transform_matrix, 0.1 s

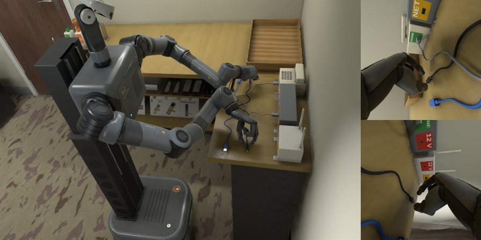R 560 26 34, 3 -72 -69, 98 -11 16, 12, tips 17 26 124, 25 66 125, 6 44 75, -13 40 67. L 562 461 34, 1 67 -74, -98 -14 -14, 13, tips 17 -26 124, 25 -66 125, 6 -44 74, -13 -40 67. Base. Camera 559 -811 1002, -22 68 -70, 97 18 -14
right matrix: 0.194 0.980 0.030 0.560 0.680 -0.112 -0.725 0.026 -0.707 0.161 -0.688 0.034; gripper: 0.012; thumb: 0.017 0.026 0.124; index: 0.025 0.066 0.125; middle: 0.006 0.044 0.075; ring: -0.013 0.040 0.067
left matrix: 0.197 -0.980 0.013 0.562 -0.726 -0.137 0.674 0.461 -0.659 -0.143 -0.738 0.034; gripper: 0.013; thumb: 0.017 -0.026 0.124; index: 0.025 -0.066 0.125; middle: 0.006 -0.044 0.074; ring: -0.013 -0.040 0.067
base: 0.000 0.000 0.000

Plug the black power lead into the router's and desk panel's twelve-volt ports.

right matrix: 0.170 0.984 0.055 0.559 0.686 -0.078 -0.724 0.022 -0.708 0.161 -0.688 0.026; gripper: 0.013; thumb: 0.016 0.026 0.124; index: 0.026 0.066 0.125; middle: 0.006 0.044 0.074
left matrix: 0.206 -0.979 0.014 0.562 -0.728 -0.144 0.670 0.465 -0.654 -0.148 -0.742 0.026; index: 0.025 -0.067 0.125; ring: -0.013 -0.040 0.066
